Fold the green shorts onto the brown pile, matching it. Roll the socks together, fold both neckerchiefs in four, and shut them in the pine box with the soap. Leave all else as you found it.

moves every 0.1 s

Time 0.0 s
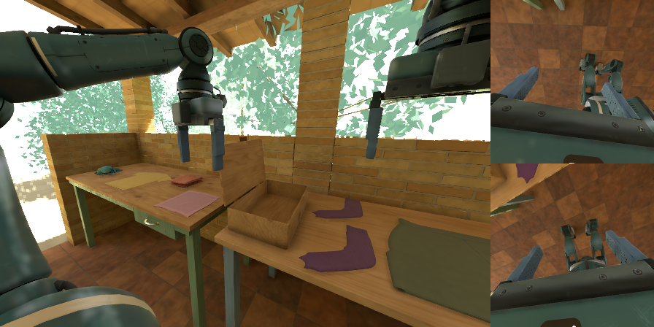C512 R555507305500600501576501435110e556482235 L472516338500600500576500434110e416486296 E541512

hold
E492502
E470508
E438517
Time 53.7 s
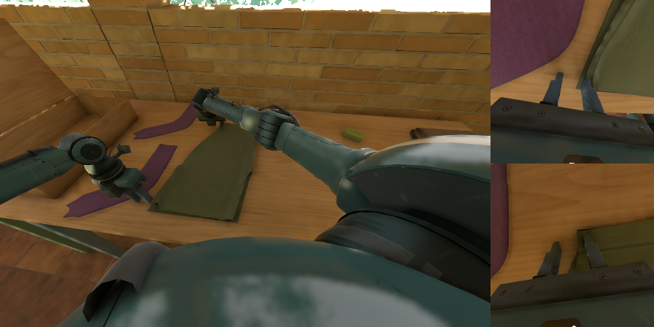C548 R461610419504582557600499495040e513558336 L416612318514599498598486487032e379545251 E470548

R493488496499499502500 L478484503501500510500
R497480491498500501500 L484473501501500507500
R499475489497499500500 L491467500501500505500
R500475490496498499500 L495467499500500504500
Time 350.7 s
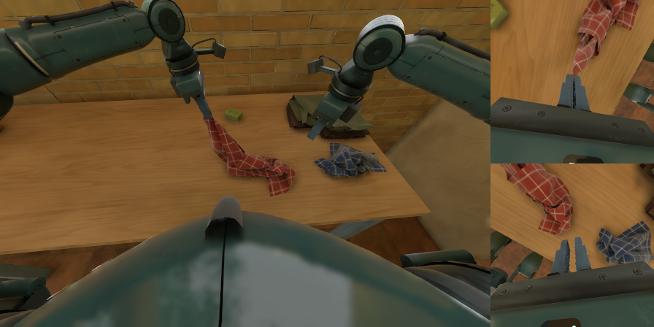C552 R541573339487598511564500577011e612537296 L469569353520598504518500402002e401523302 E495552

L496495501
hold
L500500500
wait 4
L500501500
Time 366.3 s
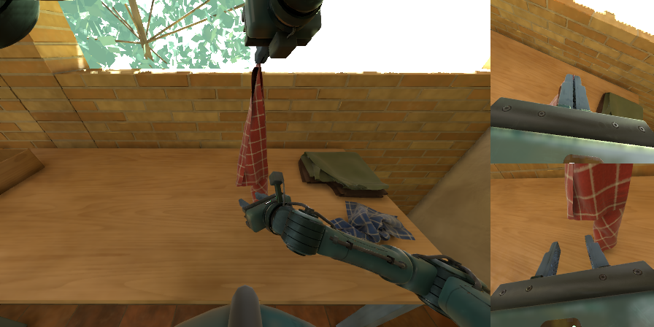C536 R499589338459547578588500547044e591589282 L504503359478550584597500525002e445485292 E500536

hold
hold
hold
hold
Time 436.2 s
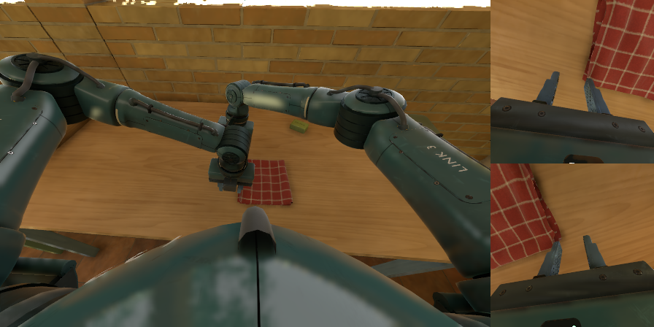C550 R485605358486599490402487513038e549538315 L485607320489599513599512494044e420529318 E503550

R533475513502507498500 L513489504499500497500
R537473513502508498500 L515489505499500497504
R539473512501509498500e527480498 L516489506500501496500
R539474510501509498500 L516490505500501496504
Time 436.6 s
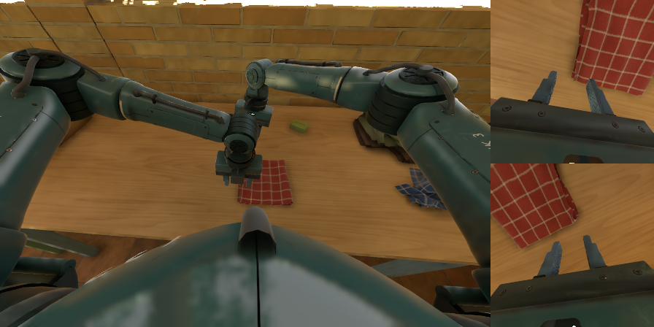C550 R500594364487599495404489524038e561530315 L491603322493599512599507493052e422527318 E503550

R539476508502508498500 L516491505499500496500
R539479506502508498500 L516493505499500497503
R540482503502509498500 L517495505499500497500
R539484500501510498500e529487490 L517497506500500497500
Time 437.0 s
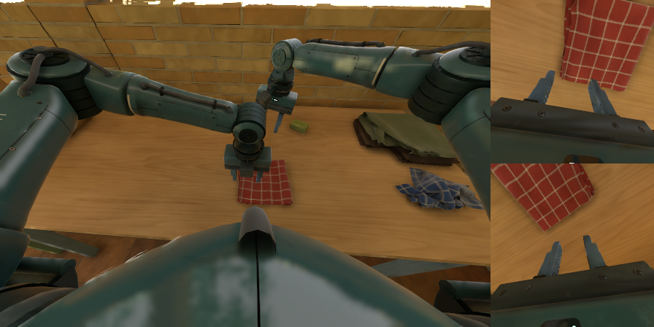C550 R517584367490599499407491536038e574524312 L498599325498599511600502493059e426527319 E503550

R539486498501512499500e530487488 L517499505500501497500
R539489496501514500500e532490486 L517500505499501498500
R540491494502515501500 L517500505
R540490493502516501500 L517500505499500499500
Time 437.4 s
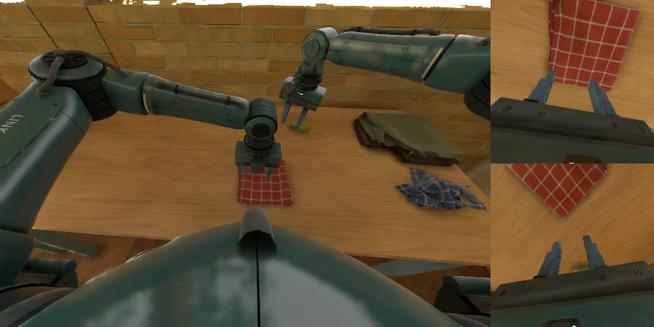C550 R534579365490599504416490553038e588520306 L505599327501600510600500492059e431528320 E503550

R539491490501517501500 L517501505499500499500
R539491489501517501500 L517501506e517501501
R540492487502516501500 L517501505499500499500e518501501
R540493484502516501500 L518501505499500499503e515501500
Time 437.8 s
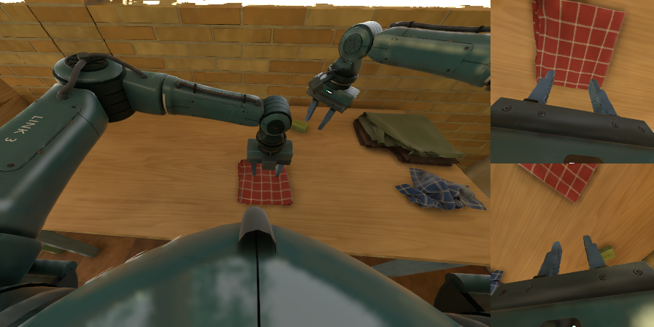C550 R551576361490599509432487572038e602519296 L512600329502600508600498492059e438530320 E503550

R540494482501516501500e530498469 L518502505
R541495480501517502500e529499467 L518503505499500500500
R540494478502517502500 L518503505
R540496476501516501500 L518505505499500499500
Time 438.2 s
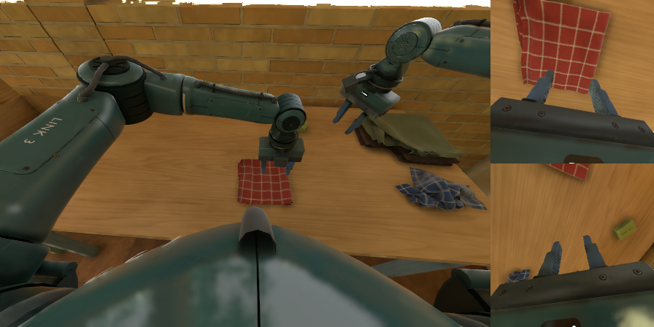C550 R569572353490598515453483586038e616518282 L520600332503600506600498492062e446531320 E503550

R536497477501514501500 L517505505
R531499479501512501500 L515504505499500499500
R524499483500510500500 L511503503
R517499488500507500500 L508503502
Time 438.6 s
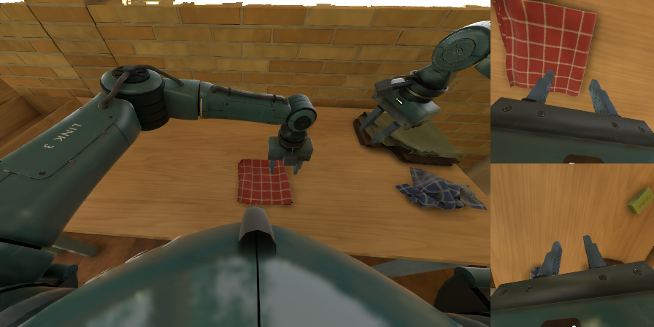C550 R582571344492598518470481593038e624521268 L527602333504600505600497493062e452533319 E503550

R508500494
R502501498500501500500
R500500500
hold
hold
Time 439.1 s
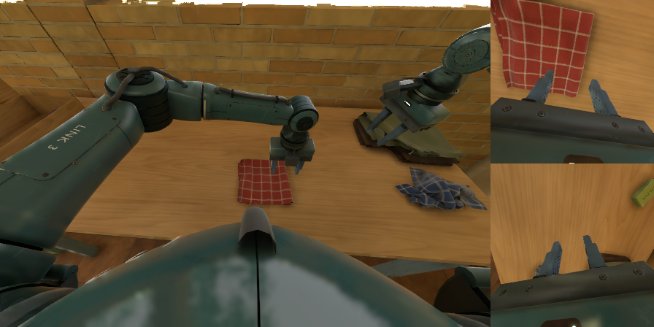C550 R585571342493598518473481594038e625522266 L528603334504600505600497493062e453534319 E503550

hold
L502503501500499501497
L505508503499499502500
L507514503499498504494
L507517504499497506493
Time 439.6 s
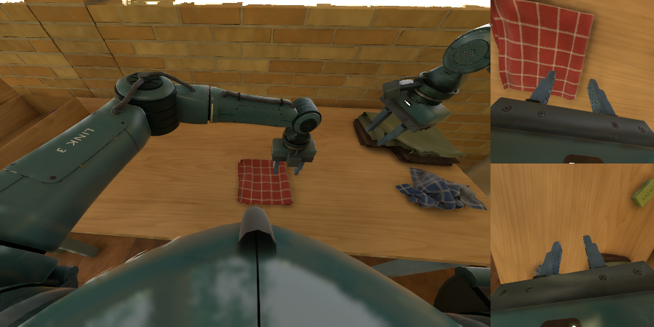C550 R585571342493598518473481594038e625522266 L529606335501600504600500495056e457536318 E503550

L506519503498497506500
L503520502498498505500
L501522501500498503500
L500521501
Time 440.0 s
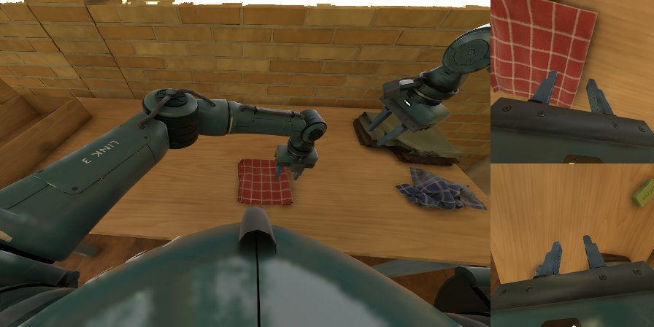C550 R585571342493598518473481594038e625522266 L531614336493600502600507498052e464541316 E503550

L500517500500500500500
L500512500
hold
hold
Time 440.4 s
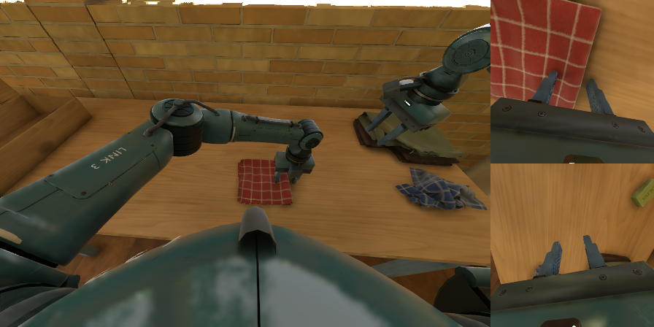C550 R585571342493598518473481594038e625522266 L531620336493600502600507498052e465545315 E503550

L500500500
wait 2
L500502500
L500503500
hold
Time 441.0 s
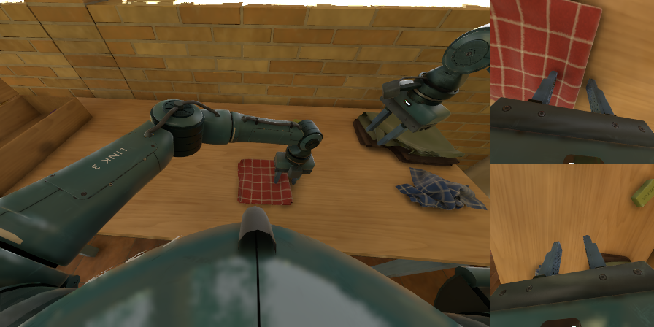C550 R585571342493598518473481594038e625522266 L531620336493600502600507498052e465545315 E503550

hold
L498501500500500500493
L497501500500500500486e497496501
L495501500
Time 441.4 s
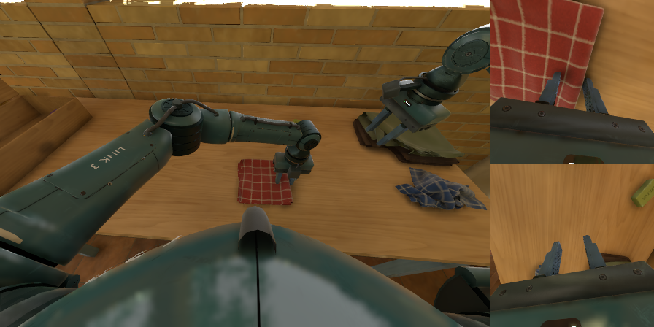C550 R585571342493598518473481594038e625522266 L530621336493600502600507498038e465545315 E503550

L495500500500500500491
L495500500
L496500501500500500494
L496500500
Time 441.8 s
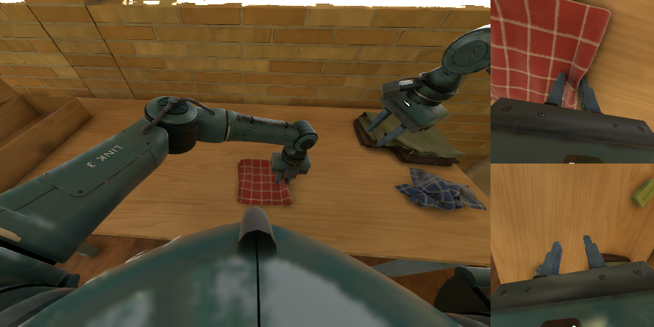C550 R585572342493598518473481594038e625522266 L528621336494600502600507498025e463544316 E503550

L496500500500500500493
L496500500
L496500500500500501491
L496500500500500501491
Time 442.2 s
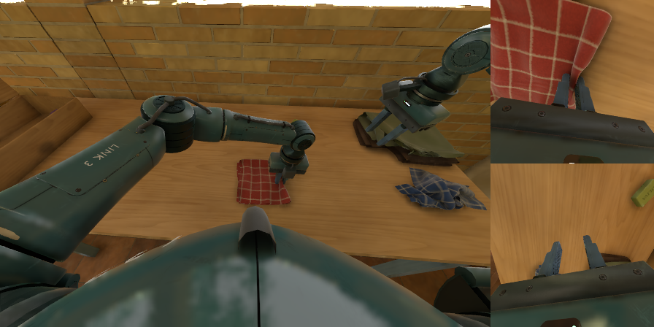C550 R585572342493598518473481594038e625522266 L527621336493600502600507498012e461544317 E503550

L496500501500500500494
L497501501500500500494
L499501500500500500495
hold
hold
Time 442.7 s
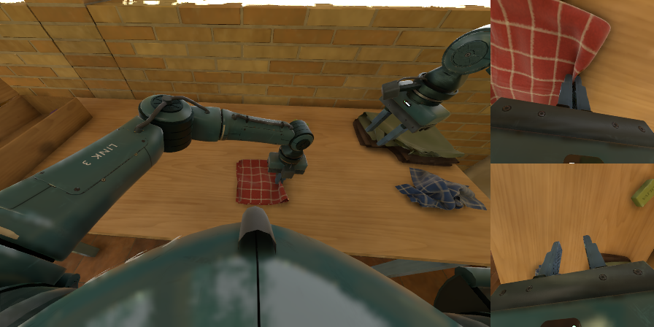C550 R585572342493598518473481594038e625522266 L526621336493600502600507498003e460544317 E503550

hold
L499495501
L497489501500500499500
L494482501
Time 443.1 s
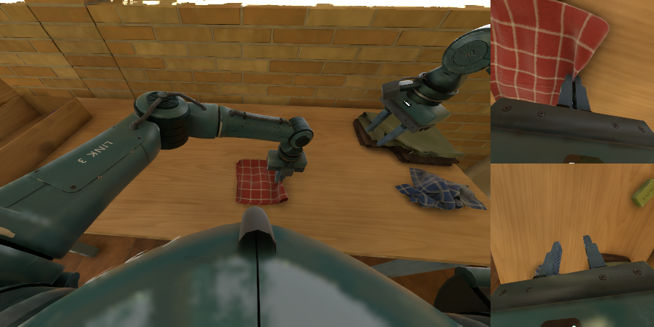C550 R585572342493598518473481594038e625522266 L525618336494600502600506498003e459543317 E503550

L492476501500500499500
L488472502501501498500
L484470502501502498500e476479506
L480470503501502498500e474479504
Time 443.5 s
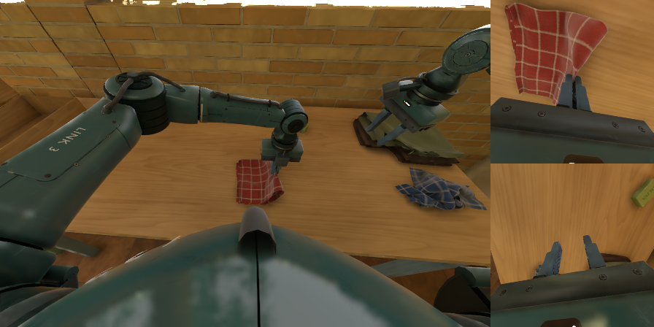C550 R585572342493598518473481594038e625522266 L519605337496600503600504496003e451536319 E503550

L478470504e471480502
L476471504500502498500e471481501
L475472504501502498500e470485500
L474474504501503499500e470486498
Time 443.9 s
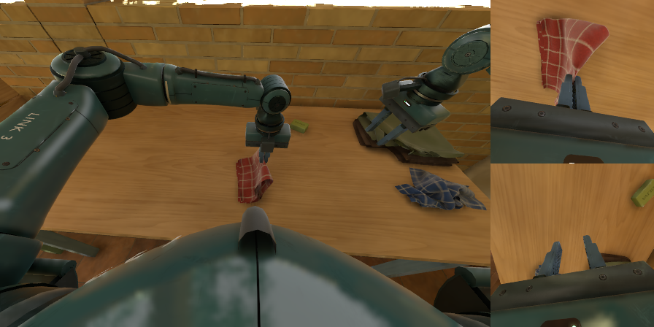C550 R585572342493598518473481594038e625522266 L509593338500600505600501494003e438528320 E503550

L473475505501505499500e470485496
L474474506502509500500
L473473507502512501500
L472475508502513502500
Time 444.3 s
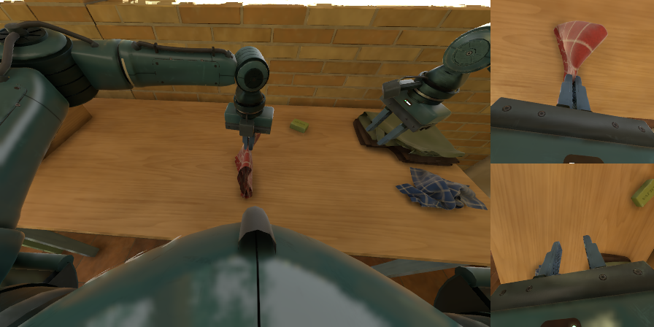C550 R585571342493598518473481594038e625522266 L497581341500600508598501479003e426521318 E503550

L472476509503514501500
L472476510503515501500
L471477511503515502500
L471480511503514502500
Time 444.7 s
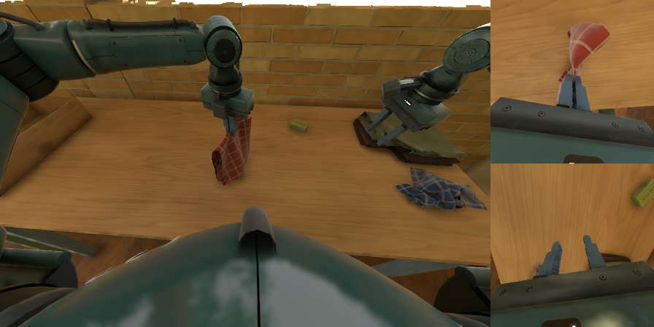C550 R585571342493598518473481594038e625522266 L485571345501599512591504459003e415517314 E503550

L472483511503514502500
L471485511503515503500e480493490
L471486512504515504500e481491489
L472487512504515505500e482496490
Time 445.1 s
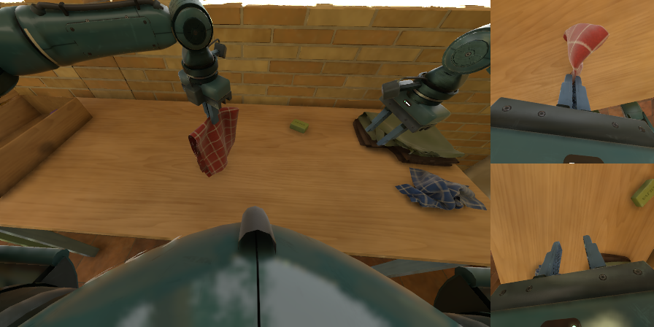C550 R585571342493598518473481594038e625522266 L472565350500598518579511440003e405515310 E503550

L472487511504516505500e483498490
L472487512504516505500e482498489
L471487512505516505500e482498488
L472488513504515504500e483499488
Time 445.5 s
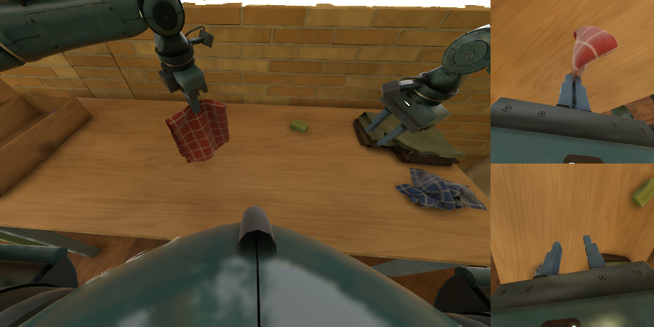C550 R585571342493598518473481594038e625522266 L460560355498597524562520424003e398514305 E503550

L472488513504515504500
L472488513504516505500
L472489513504516505500
L472491514504516505500
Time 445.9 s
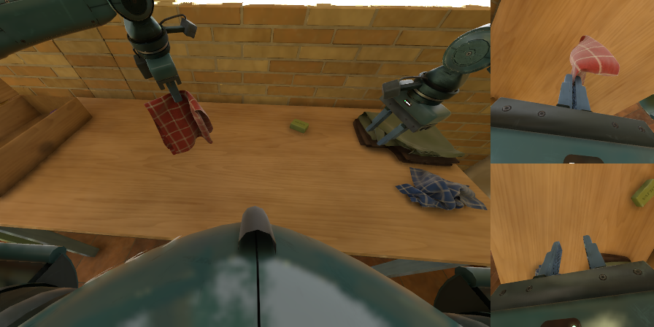C550 R585571342493598518473481594038e625522266 L448555361498595530541528413003e391514300 E503550

L472491515505516505500
L473492514505515504500
L473493514504515504500
L472495515504516505500
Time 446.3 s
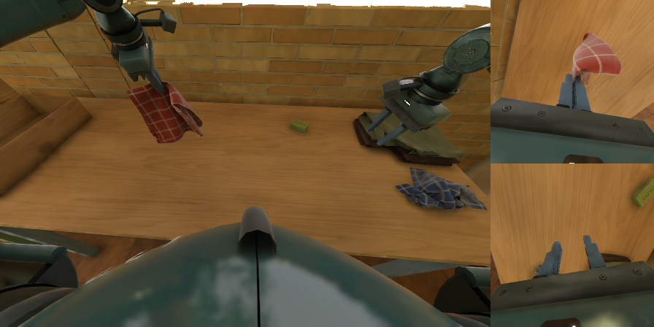C550 R585571342493598518473481594038e625522266 L436551367500593536519536408003e385516295 E503550

L473495515504516505500e490501490
L476496513504514504500
L479497511504512504500
L484499509503509503500
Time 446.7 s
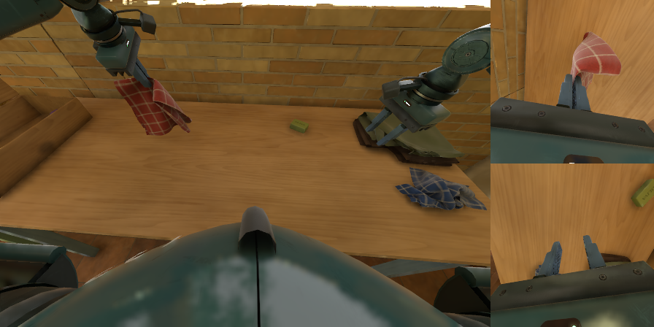C550 R585571342493598518473481594038e625522266 L426550373502591541498541409003e382518292 E503550

L489500507502506502500
L494500504501503501500
L498500501
hold
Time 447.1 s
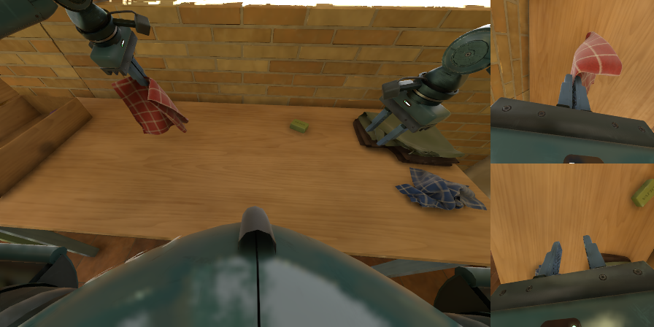C550 R585571342493598518473481594038e625522266 L424550374503591542494542410003e381518291 E503550

L500500500500500500500
L500500500
hold
hold
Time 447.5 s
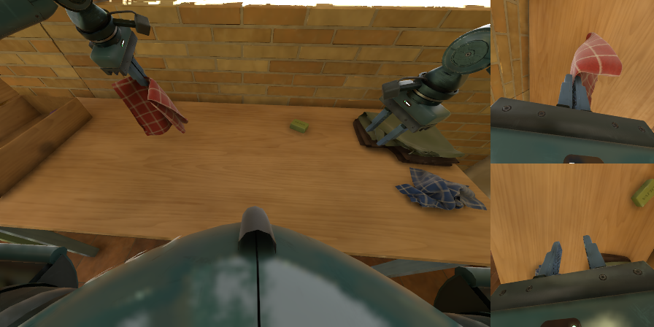C550 R585571342493598518473481594038e625522266 L424550374503591542494542410003e381518291 E503550

hold
hold
hold
hold
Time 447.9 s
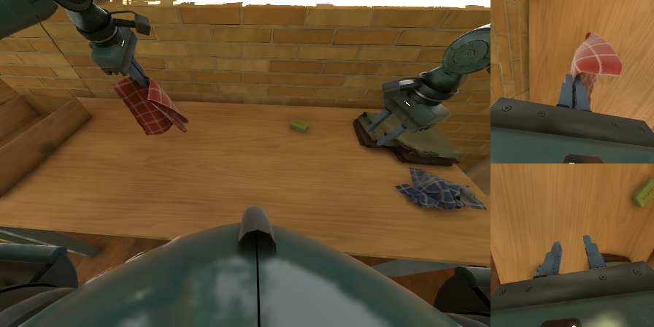C550 R585571342493598518473481594038e625522266 L424550374503591542494542410003e381518291 E503550

hold
hold
hold
hold
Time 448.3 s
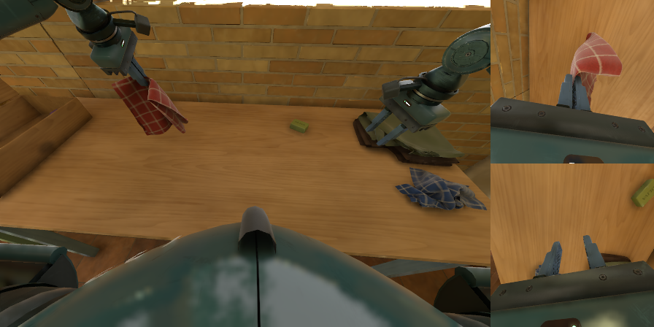C550 R585571342493598518473481594038e625522266 L424550374503591542494542410003e381518291 E503550

hold
hold
hold
hold
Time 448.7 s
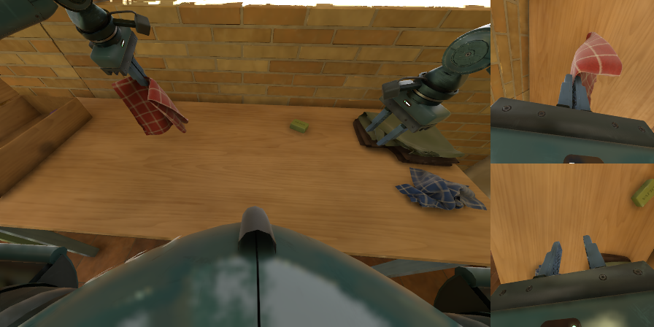C550 R585571342493598518473481594038e625522266 L424550374503591542494542410003e381518291 E503550

hold
hold
hold
hold
hold
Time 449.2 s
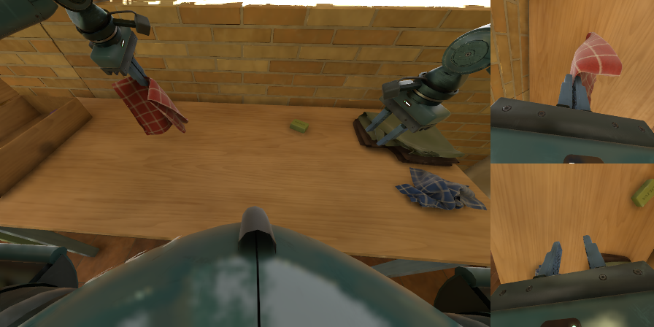C550 R585571342493598518473481594038e625522266 L424550374503591542494542410003e381518291 E503550

hold
hold
L498499494499500500500
L496497487
L493495478499500500500
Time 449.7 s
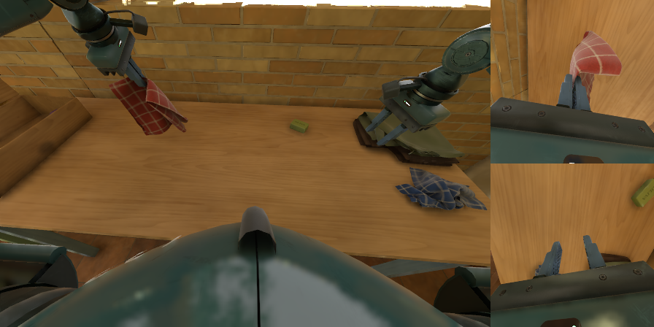C550 R585571342493598518473481594038e625522266 L423550371503591542494542409003e379519289 E503550

L491494472498500500500
L490494469497500500500
L490494470497500500500
L492496476
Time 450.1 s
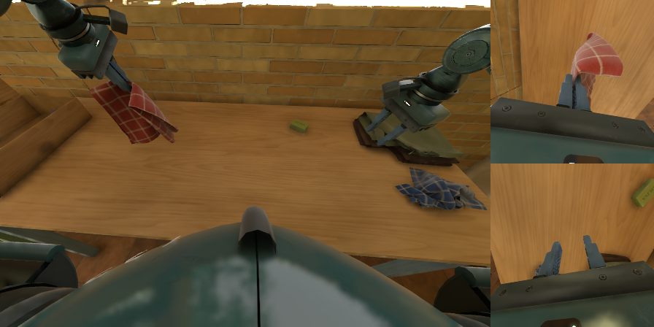C550 R585571342493598518473481594038e625522266 L419547359503592539494539408003e374520281 E503550

L495497483498501500500
L498498492
L499499498
hold
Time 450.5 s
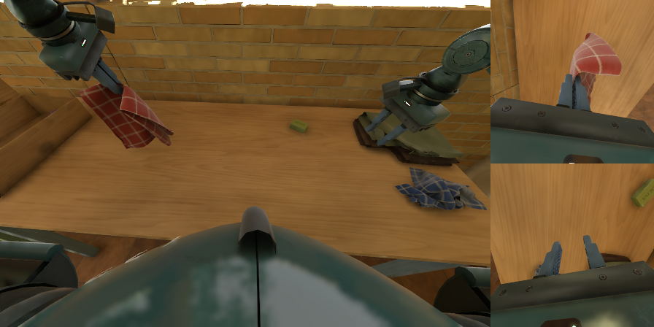C550 R585571342493598518473481594038e625522266 L418546354503593537493537408003e372520278 E503550

hold
hold
B500501500
B500504500
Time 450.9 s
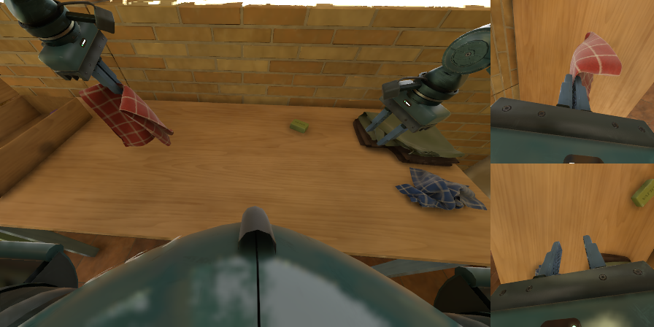C550 R585571342493598518473481594038e625522266 L418546354503593537493537407003e372520278 E503550

B500507500
B500509500
B500511499
B500513499
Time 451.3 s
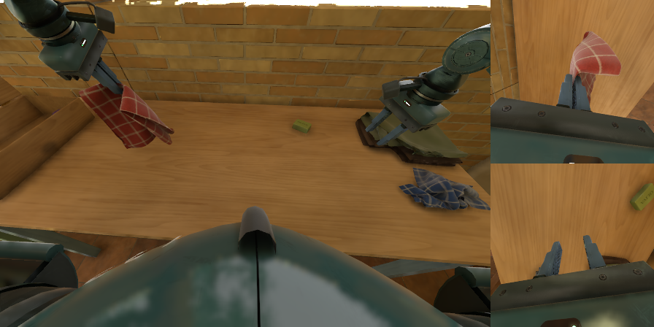C550 R585571342493598518473481594038e625522266 L418546354503593537493537407003e372520278 E503550

B500516499
B500518500
B500521500
B500523499
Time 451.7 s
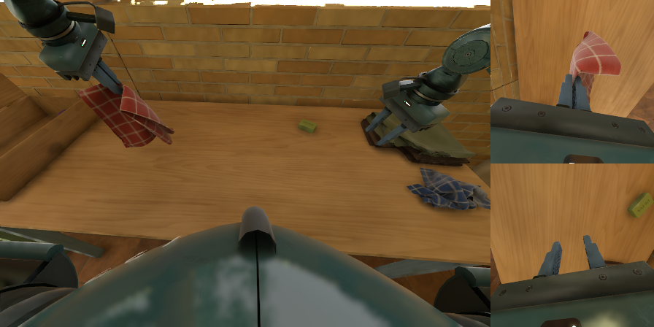C550 R585571342493598518473481594038e625522266 L418546354503593537493537407003e372520278 E503550

B500525499
B500526499
B500528499
B500530499
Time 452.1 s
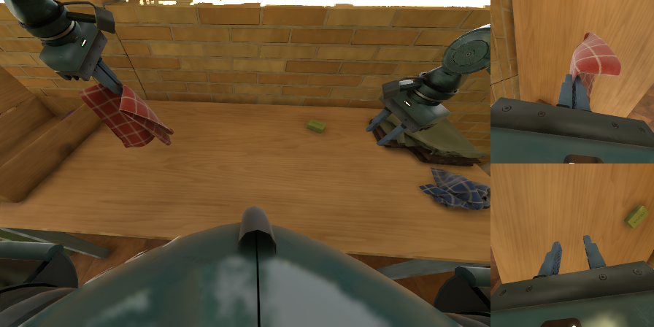C550 R585571342493598518473481594038e625522266 L418546354503593537493537407003e372520278 E503550

B500532499
B500534499
B500535499
B500536499
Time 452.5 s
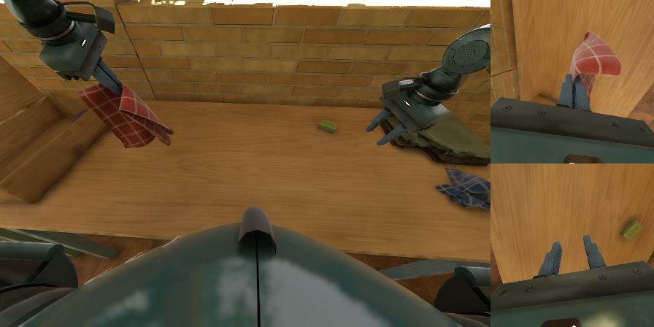C550 R585571342493598518473481594038e625522266 L418546354503593537493537407003e372520278 E503550

B500537499
B500538499
B500538499
B500539498
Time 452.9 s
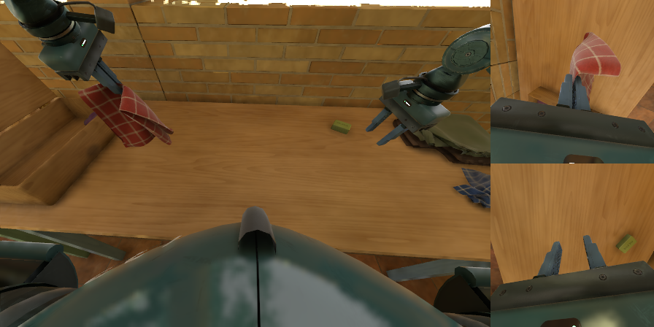C550 R585571342493598518473481594038e625522266 L418546354503593537493537407003e372520278 E503550

B500540498
B500541499
B500541499
B500541499
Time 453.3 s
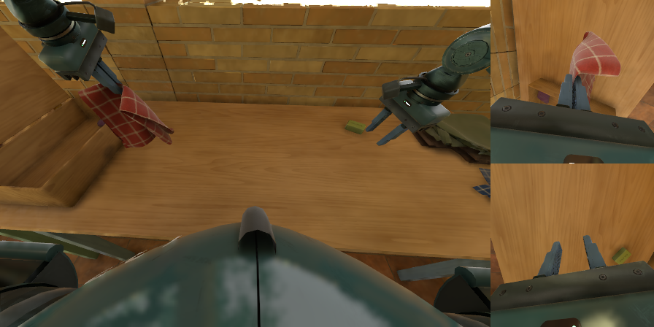C550 R585571342493598518473481594038e625522266 L418546354503593537493537407003e372520278 E503550

B500540499
B500540499
B500540498
B500540498
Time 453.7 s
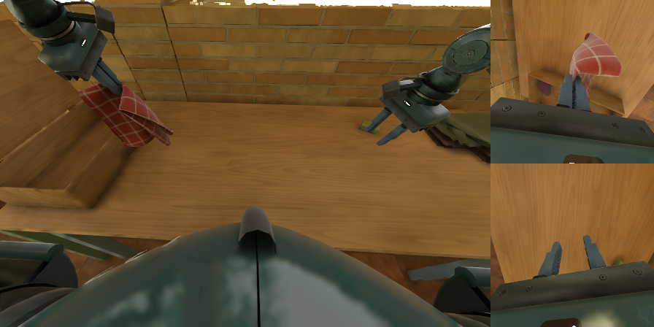C550 R585571342493598518473481594038e625522266 L418546354503593537493537407003e372520278 E503550

B500539499
B500537499
B500536499
B500535499
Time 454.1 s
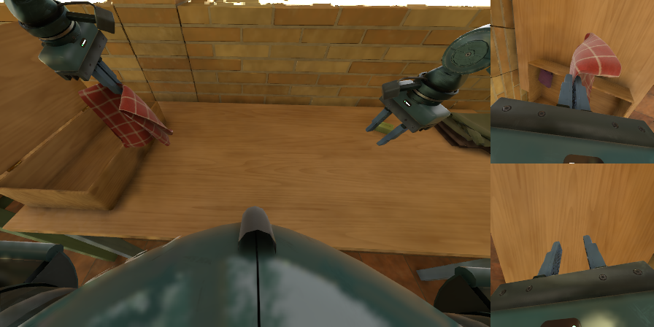C550 R585571342493598518473481594038e625522266 L418546354503593537493537407003e372520278 E503550

B500535499
B500533499
B500531499
B499529499
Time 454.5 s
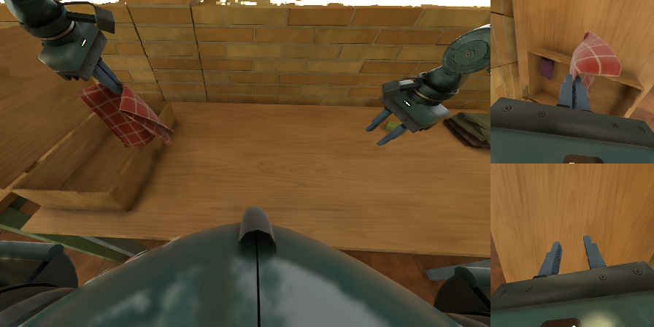C550 R585571342493598518473481594038e625522266 L418546354503593537493537407003e372520278 E503550

B499528499
B500526499
B501524499
B500522499
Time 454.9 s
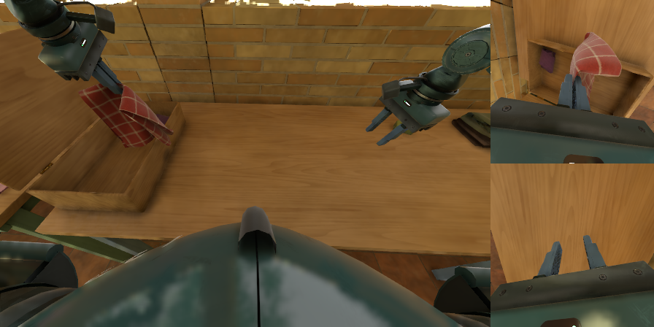C550 R585571342493598518473481594038e625522266 L418546354503593537493537407003e372520278 E503550

B500520499
B500517499
B500515500
B500513500
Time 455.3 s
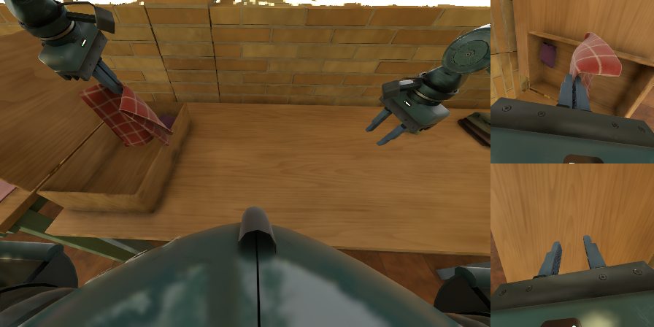C550 R585571342493598518473481594038e625522266 L418546354503593537493537407003e372520278 E503550

B500510500
B500507500
L501500500 B500505500
B500503500
